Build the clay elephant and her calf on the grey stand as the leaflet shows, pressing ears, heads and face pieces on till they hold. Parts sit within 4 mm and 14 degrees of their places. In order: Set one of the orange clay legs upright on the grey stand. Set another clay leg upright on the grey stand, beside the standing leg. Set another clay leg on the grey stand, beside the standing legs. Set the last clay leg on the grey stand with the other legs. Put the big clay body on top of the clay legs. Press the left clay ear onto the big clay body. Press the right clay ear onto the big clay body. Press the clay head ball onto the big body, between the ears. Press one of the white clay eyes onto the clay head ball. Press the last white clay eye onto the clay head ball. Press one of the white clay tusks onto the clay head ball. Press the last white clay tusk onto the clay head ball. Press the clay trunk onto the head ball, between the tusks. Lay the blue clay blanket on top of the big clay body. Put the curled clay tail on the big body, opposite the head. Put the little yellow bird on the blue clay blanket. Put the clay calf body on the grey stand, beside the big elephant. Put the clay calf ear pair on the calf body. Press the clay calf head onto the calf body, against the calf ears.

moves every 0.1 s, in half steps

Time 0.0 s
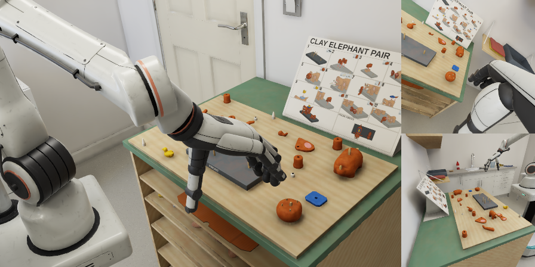C531 R500621395500600500587500550136t521485675i530648677m506649678r482650673l460647646e389527423

hold
Ri499500500m500498500
Ri497500500m500473498r500485502l500497502
Ri494500500m501437479r501441491l502469509
Ri493500499m502422446r502416458l509424494
Rm503443439r503428424l511413455
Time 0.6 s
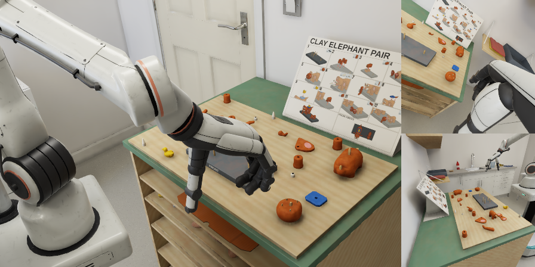C531 R500621395500600500587500550104t521484675i523646677m507574641r484575648l466590651e389527423

Rm502476455r501466433l506444432
Rm501495482r501493463l502483451
Rm500498491r501500491l501500480
Ri499501500m500499494r501500497l501501493
R509494511500502500500t500506501i499496500
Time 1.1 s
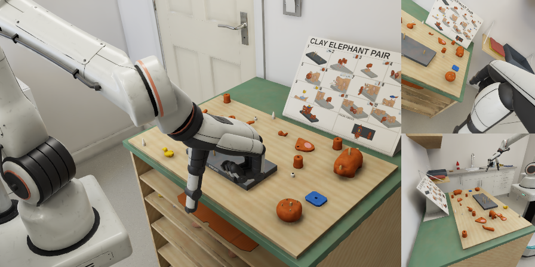C531 R500621395500600500587500550097t521484675i521644678m508561607r486557594l470554587e388527423

R525486529500504500500t500511501i500490500
R538488545500504500500t500513501i500488500
R546498555500504500500t500513500i500489500
R549506558499504498500t500513500i500488500
R549508558501504497500t500513500i500488500
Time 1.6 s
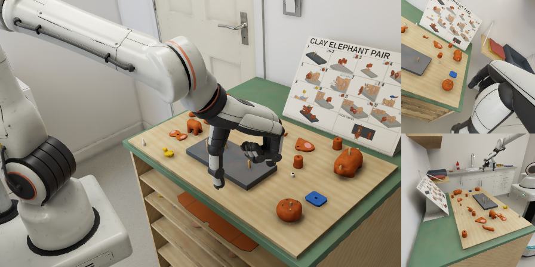C531 R511620408499600499589502546067t522505676i521624678m509561606r486557594l470555585e391526420

R547512558501504497500t500513500i500489500
R549514556501504497500t500512500i500488500
R549514556501504497500t500511500i500488500
R547514557503504497500t500510500i500488500
R547514558502504495500t500510500i500488500
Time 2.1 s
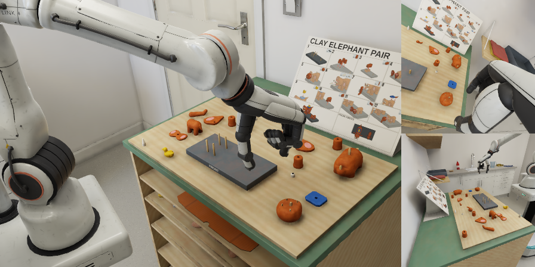C531 R524624424498600500590502543040t522522677i522606678m509561606r486557594l470555585e400525416

R549516556500504496500t500509500i500495500
R549518556501504497500t500510500i500494500
R547518557501504497500t500501500i500495499m500501499
R547518557t500510498i501484497m500500496r500501497l500501497
R547518557501504497500t500502500i500499500m500501500r500501500l500501500
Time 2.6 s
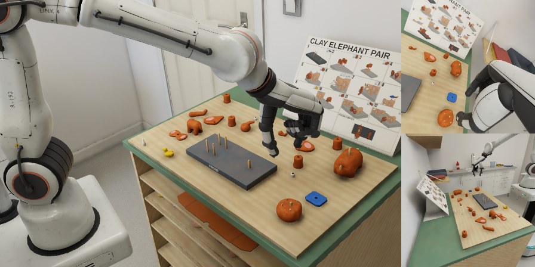C531 R538629439498600499592502540022t522534676i522593677m509561603r486557592l469556584e413526417

R547520557t500508499i500495499m500500499r500500499l501500499
R547520557503504497500t501515497i501489497m500501497r500500497l501500497
R548520554t500499501i499503501m500500501r500500501l501500500
R545520553501504497500r500500502
R545520553
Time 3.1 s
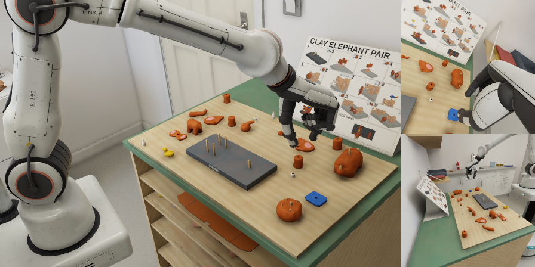C531 R551635454498600500593502537022t522536677i522596678m509562605r486557593l470556584e427530420

R546520555501504497500l500500501
R548522554t500499500
R546522555500504496500
R545522553
R546522555501504497500
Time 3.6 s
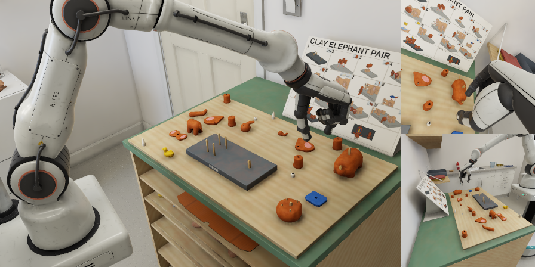C531 R564641469499600499594501534024t521534677i522598678m509562605r486557594l470556585e441536427

R545524553
R545524553501504497500
R544524551501504497500
R545526553501504497500
R544528551501504497500
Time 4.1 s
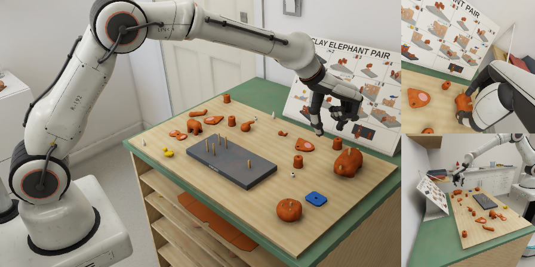C531 R576648484499600499595502531024t521534677i522598678m509562605r486557594l470556585e455547435

R544528551501504497500
R544530549501504497500
R543534547501504497500
R536536541500506496500
R527534528500506496500
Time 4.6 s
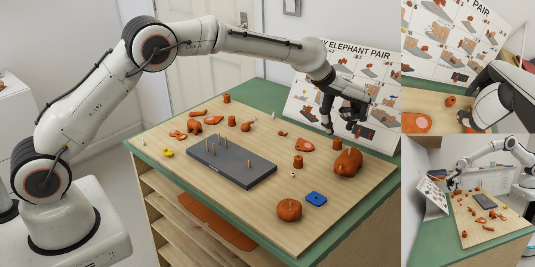C531 R587657497499600499596501527024t521534677i522598678m509562605r486557594l470556585e466561444

R515522516
R506510504
hold
hold
hold
hold
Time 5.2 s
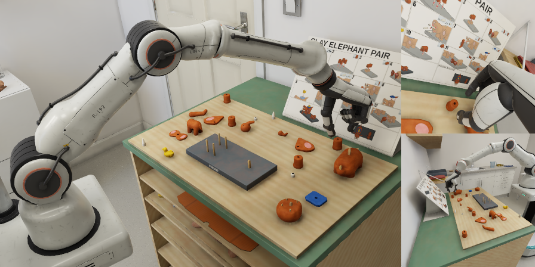C531 R589660499500600500597500526024t521534677i522598678m509562605r486557594l470556585e468564445

R498496496
hold
hold
hold
R496514510
R495530519
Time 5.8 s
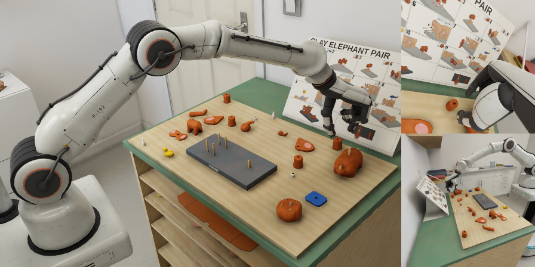C531 R589660499500600500597500526024t521534677i521598678m509562605r486557594l470556585e468565446

R495540519
R497536514502500499500
R497528508
R497520503
R498512501
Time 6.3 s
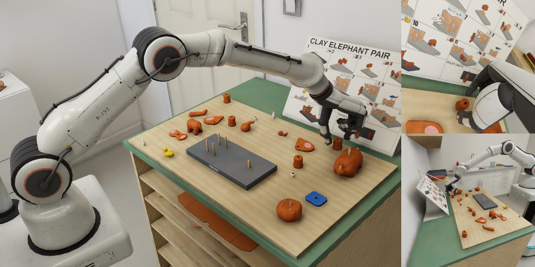C531 R588669503500600500597500526024t521534677i522598678m509562605r486557594l470556585e470569448

R497510499
hold
hold
hold
hold
R499500498t500504500i500496500
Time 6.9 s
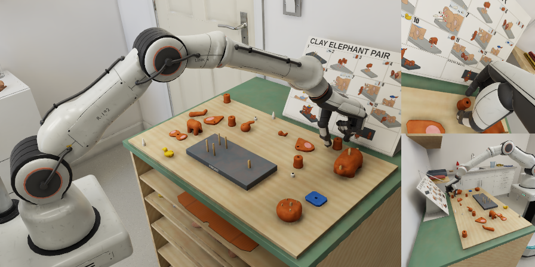C531 R588671503500600500597500526024t521534677i521598678m509562605r486557594l470556585e470569448

Rt500506500i500494500
R497498499498502501500i500493500
R497498499t500505500i500493500
R497498499500500500500t500505500i500493500
Ri501493500
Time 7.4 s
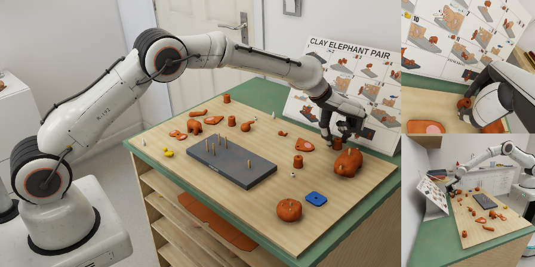C531 R588671503500600500597500525011t522543677i522588679m509562605r486557594l470556585e470570448

Rt500504500i501493500
Rt500505499i501493498
Rt501517495i502483494m500500497r500500497l501500497
Rt502528490i504473489m500500495r500500496
R499496498t503532488i505470487r500500496l501501496
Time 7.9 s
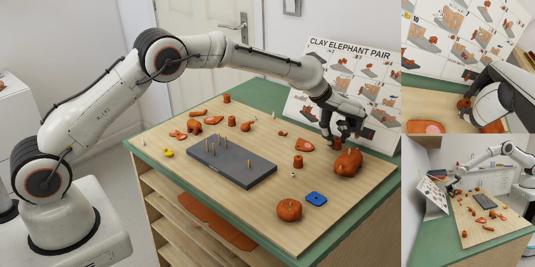C531 R588671502500600500597500525008t522545676i522585678m509562602r486557591l470556582e470569448

R497482499t503532489i506469488m500500495r500500496l501501496
R491464499500502500500i506469487m500500496r500500496
R471452503500506500500m500500496r500501496l501501497
R447450507500508500500t505531489m500500496r500501496l500501497
R418450510500510500500t510529489i496469486m500500496r500501496l500501497
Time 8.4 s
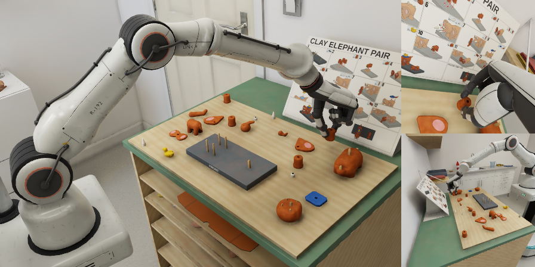C531 R580661503500600500598500521004t515548675i532583679m509562595r486558585l470558577e464561448

R396452514500512500500t513529490m500500496r500501496l500501497
R385458514499512503500t514528490i495469486m500500496r499501496l500501497
R379464517497512503500t515527490i494468485m500501496l500501497
R377468515497510503500t516528490r499502498
R375470516497510503500
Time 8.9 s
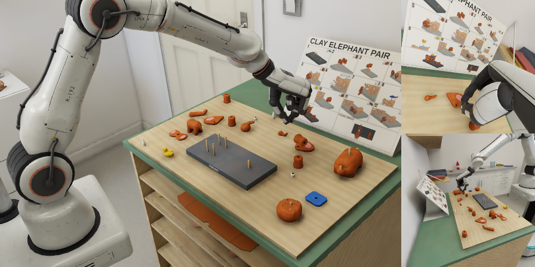C531 R549651508501600501599499510000t522557673i528571674m509563590r486559580l469559573e443542445

R374474514499510503500t502519493i499483492m500501499r500502499
R372478515500512504500r500502499
R397486512498510505500t500495503i497508504m500498516r500497514l501496512
R450494505t502497504
Ri499505503
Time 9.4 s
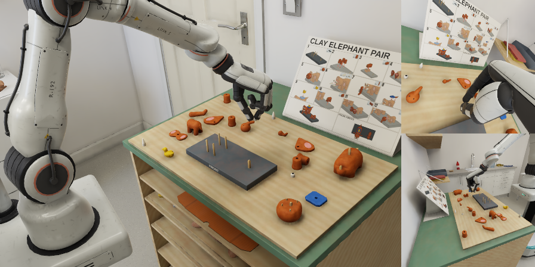C531 R525647511501600500600499502000t521554676i523578678m509561604r486557592l470555583e426533441

Rt501502501i500499501
R499498498500500500500i500498501
R503490490501508497500t500493500i499507500
R511480480502520499500t500487500i498517501
R526484463500532500500t500482500i499514499
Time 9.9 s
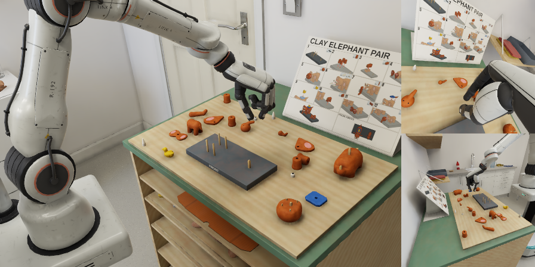C531 R527645508501600501600499492006t521547677i522587679m509562605r486557594l470555584e427533441

R540496445498538501500t500485500i499516500
R548512433498542501500
R553522429500542500500
R555532428500542500500
R551538430498542501500
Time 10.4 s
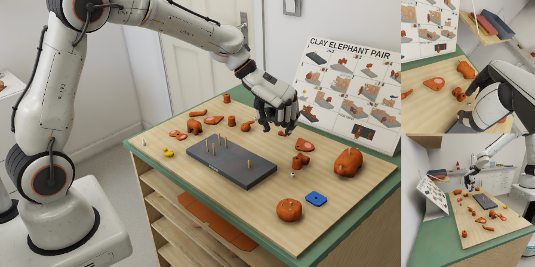C531 R541650490500600501589501455024t521535677i522599678m509562605r486557594l470555584e435537444

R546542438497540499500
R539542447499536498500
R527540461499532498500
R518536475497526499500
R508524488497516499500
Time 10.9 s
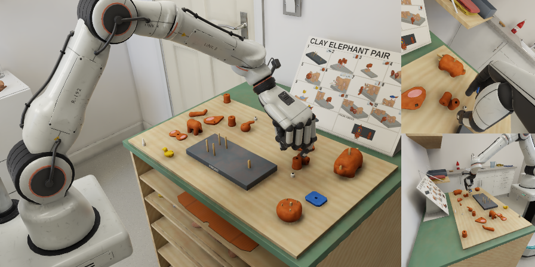C531 R550661480500600500572500430024t521535677i522599678m509562605r486557594l470555584e447546448

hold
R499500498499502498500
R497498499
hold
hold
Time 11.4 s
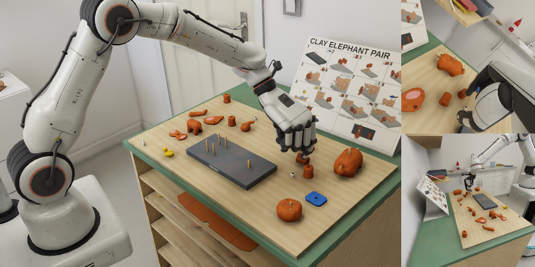C531 R550662480501600500571500429024t521535677i522599678m509562605r486557594l470555584e448547449

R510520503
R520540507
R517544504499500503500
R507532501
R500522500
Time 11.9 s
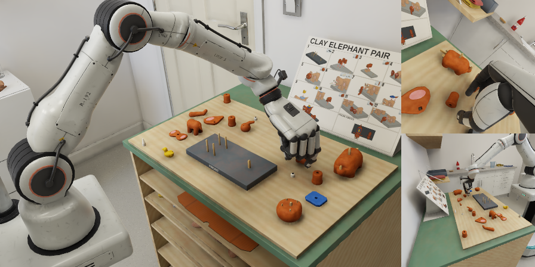C531 R553671481499600499571500429024t521535677i522599678m509562605r486557594l470555584e453552451

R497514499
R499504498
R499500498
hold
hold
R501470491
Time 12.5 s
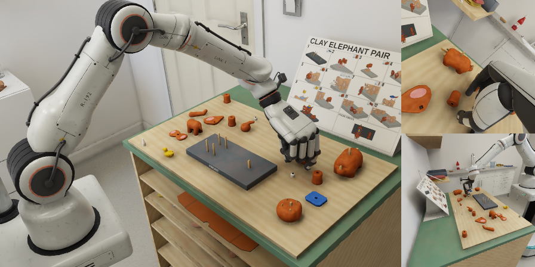C531 R553672481499600499571500429024t521535677i522599678m509562605r486557594l470555584e453553452

R505442481
R511424459
R518428439
R525454423500500500500
R525488423
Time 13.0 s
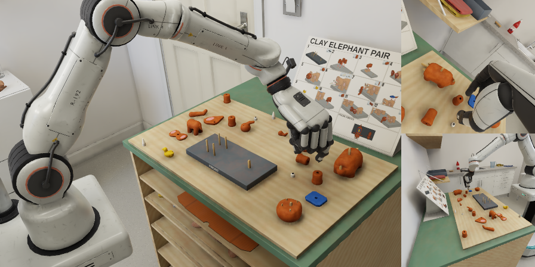C531 R558656466500600500571500429024t521535677i522599678m509562605r486557594l470555584e449545443

R517520446
R508532473
R503524490499500498500
R498508496
R497498499
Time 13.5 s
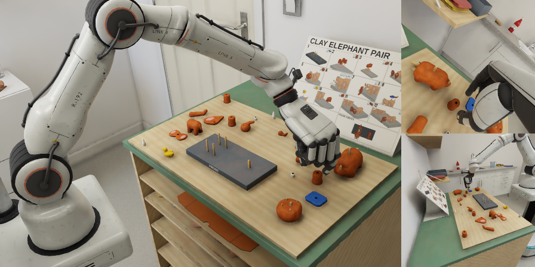C531 R560662461500600500571500429024t521535677i522599678m509562605r486557594l470555584e452546441

hold
hold
hold
R507520508
R515540516
R513546512
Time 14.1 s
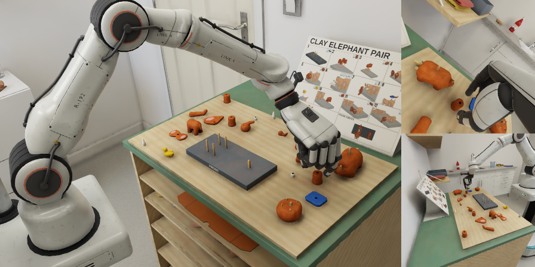C531 R562666462500600500571500429024t521535677i522599678m509562605r486557594l470555584e455549443

R504532505
R500520500
R497514499
R499508498
hold
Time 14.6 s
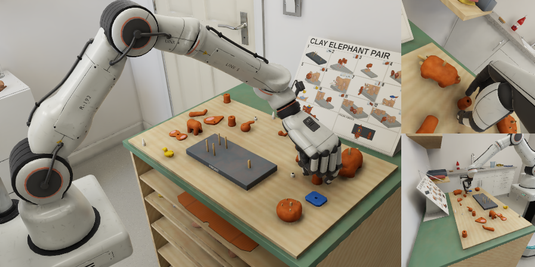C531 R562672463500600500571500429024t521535677i522599678m509562605r486557594l470555584e457552444

hold
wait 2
R498496501t501505500i500496500
Rt501507500i500494500
Ri500494500
R497498499t500505500i500493500
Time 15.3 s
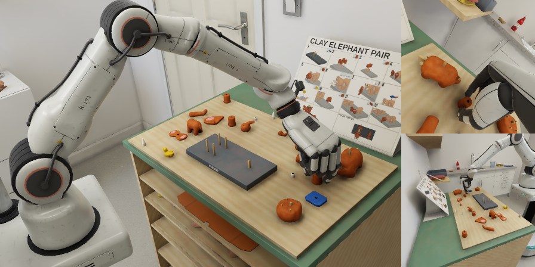C531 R563672463500600500571500429016t522541677i522594679m509561605r486557594l470555584e457552444

Rt500504500i500493500
Rt499504500i500493500
Rt500504500i501493500
Rt500501500i500497499
Rt501512497i502487496m500500498r500500498l500501498
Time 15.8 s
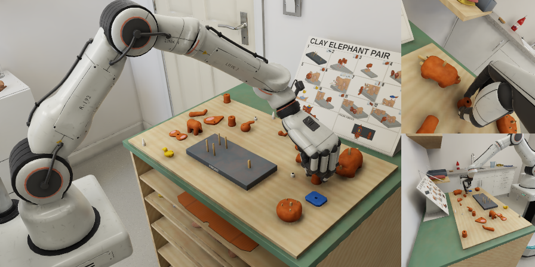C531 R562672463500600500571500429009t521544677i522587679m509561605r486557594l470555584e457552444

Rt502523492i503476491m500500495r500500496l501501496
R497496499t503532488i505470487r500500496
R497480499i505470488m500500495r500500496l501501496
R493462503500496500500i506469488m500500495r500500496l501501496
R475452519500488500500t504531489r500501496
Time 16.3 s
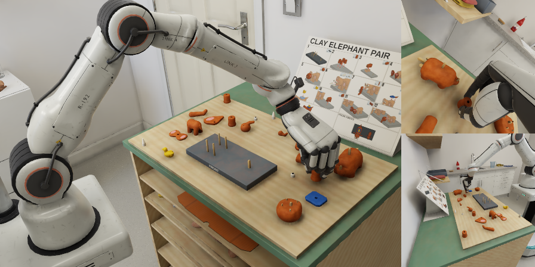C531 R562668464500600500572500430007t521546676i522585678m509562599r486557588l470557579e455550444

R454448536500480500500m500500496r500501496l500501497
R429448555500476500500i501468487m500500496r500501496l500501497
R414452565501474502500
R405456573501474502500t508530490m500500496r500501496l500501497
R400460577501474502500
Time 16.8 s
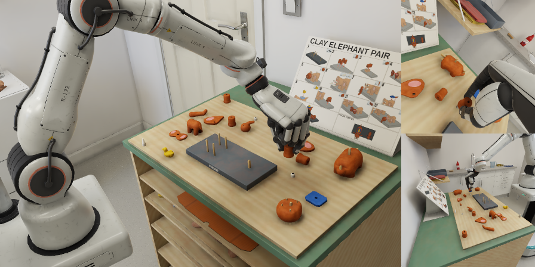C531 R543655479501600500585499448006t520546676i522586678m509562593r486558582l470558574e438538442

R398466578501476502500i506469487m500501497r500502498l500501498
R400470577501476502500
R397474581501474502500t505531489m500502498r499502499
R398480578502474504500
R402486577502474504500
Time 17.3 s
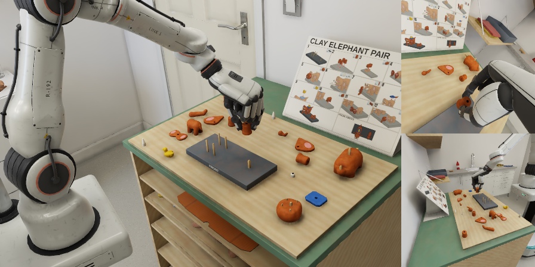C531 R515648500502600500595498469007t522546676i528585679m509564589r486560580l469559573e421531440

R408494572502474504500
R424506557502476504500
R442518543502478504500t507531489i500469487r500501499
R467526524502484504500
R488528507
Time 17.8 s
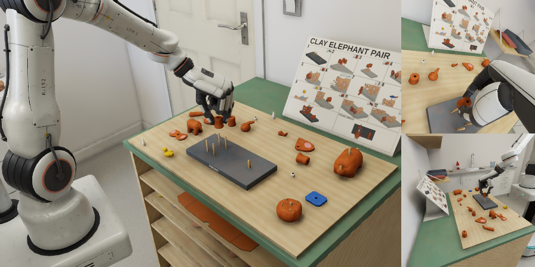C531 R497650515501600499599499489008t523546677i523585678m509564589r486561580l469559572e416530440

R497518499i504470488
R501504497503498501500
hold
R499498498
R499500498
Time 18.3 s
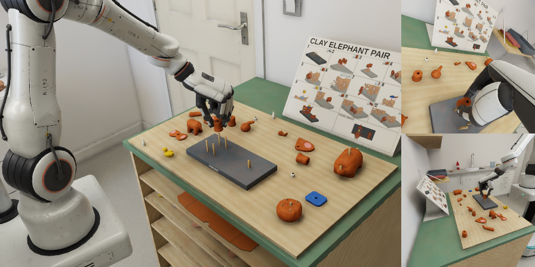C531 R497653515500600501600500491008t526545677i522585678m509564589r486561580l469559572e416531441

R498502496496500500500
R499504492492500501500t501531488
R498508494494500500500
R498510496
R499510498
